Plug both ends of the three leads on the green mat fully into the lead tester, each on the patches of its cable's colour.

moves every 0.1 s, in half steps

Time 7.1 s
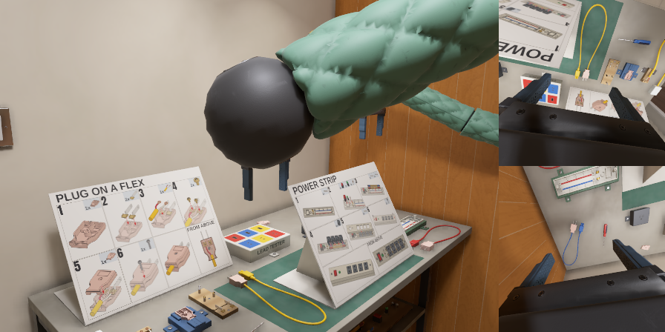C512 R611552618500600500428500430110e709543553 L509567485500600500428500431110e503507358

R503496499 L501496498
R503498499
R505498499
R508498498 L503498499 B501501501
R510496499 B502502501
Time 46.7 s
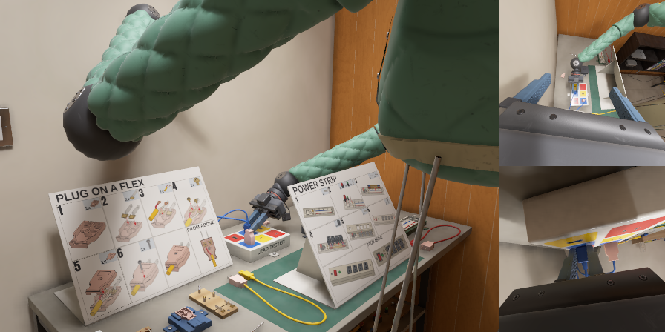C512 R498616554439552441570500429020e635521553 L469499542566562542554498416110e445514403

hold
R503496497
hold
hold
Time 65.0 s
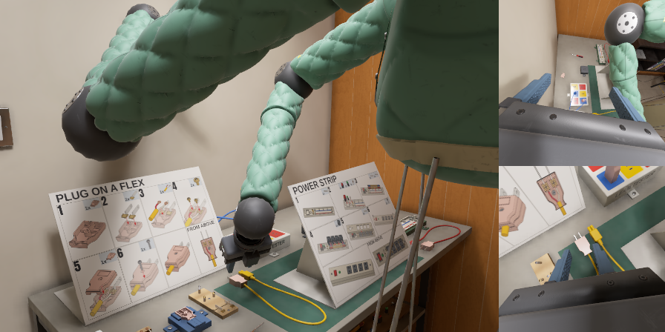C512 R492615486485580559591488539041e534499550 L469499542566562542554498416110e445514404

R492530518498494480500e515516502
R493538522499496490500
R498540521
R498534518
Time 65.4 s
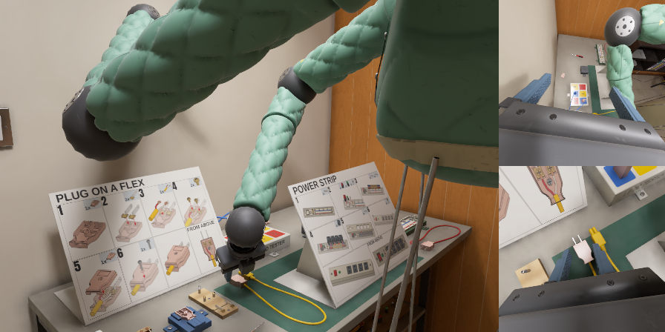C512 R490623490489581558589482541041e537503550 L469499542566562541554498416110e445514403

R498524513
R500512506
R501504501
hold
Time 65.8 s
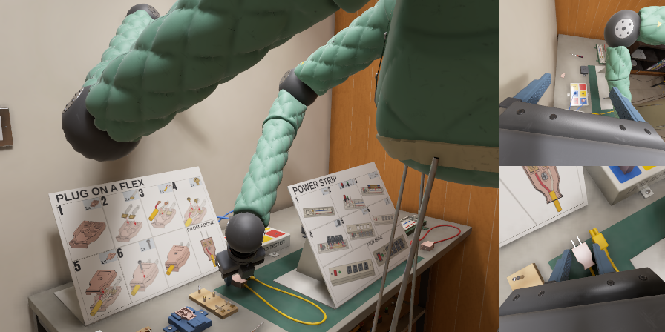C512 R490626492489581558589482541041e538504549 L469499542566562542554498416110e445514403

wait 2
R500496497501500499460
R500498497
R500498497500500500500
hold
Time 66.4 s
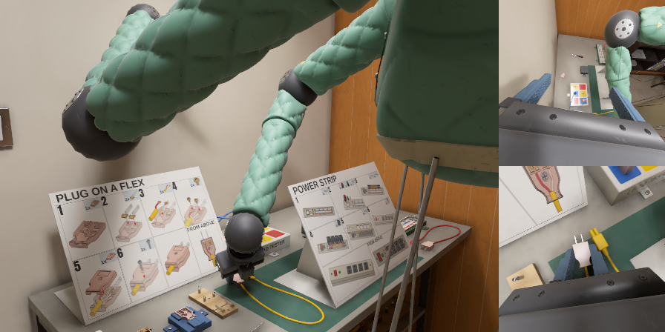C512 R490626492490581558589482541029e537504549 L469499542566562542554498416110e445514403

hold
hold
hold
hold
R499492499
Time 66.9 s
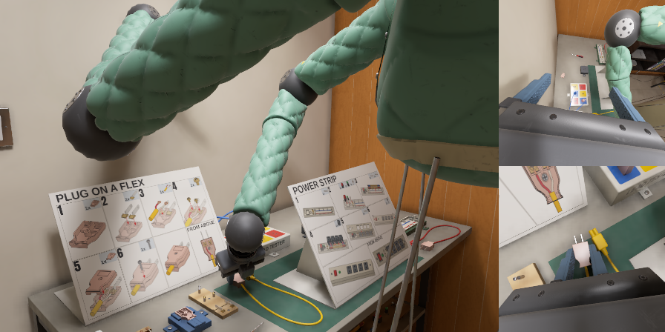C512 R490626492490581558589482541028e538504549 L469499542566562542554498416110e445514403

R499480499
R500456500
R503434500500502500500
R506410503496506498500e514448530
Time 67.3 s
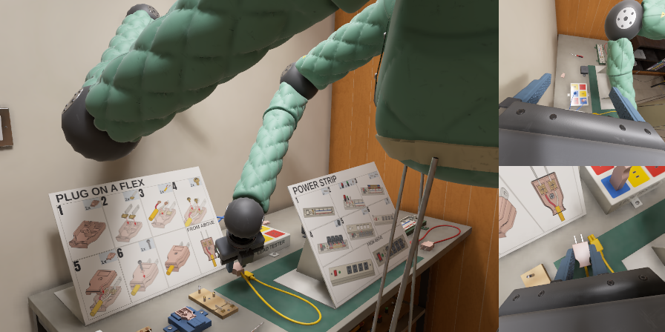C512 R490616492490581558590482541028e539500552 L469499542566562542554498416110e445514403

R507394510492508497500e524432541
R508382517487512498500e538422547
R508376523483516497500e556422552
R510374526480520496500e572422554
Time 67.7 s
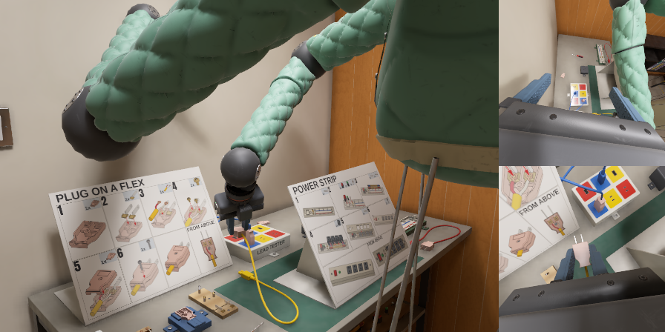C512 R491591497497587549593484534028e547484562 L469499542566562542554498416110e445514403

R513372529479524498500e580428548
R514366533477528499500e590424547
R517368533475532499500e600430544
R520370533474534502500e603436535
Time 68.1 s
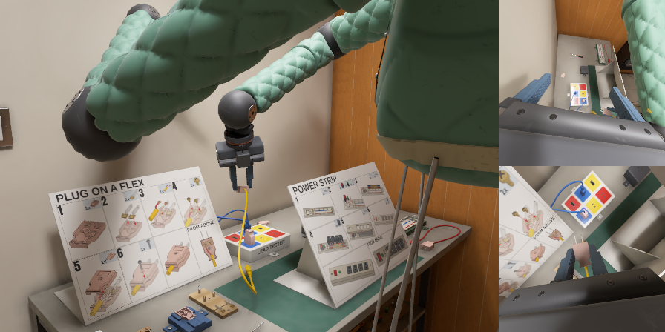C512 R495564504505594533598489516028e566469572 L469499542566562542554498416110e445514403

R521366532474538505500e606436530
R523370531474540507500e607444521
R524376526477542508500e605452517
R526380522478544509500
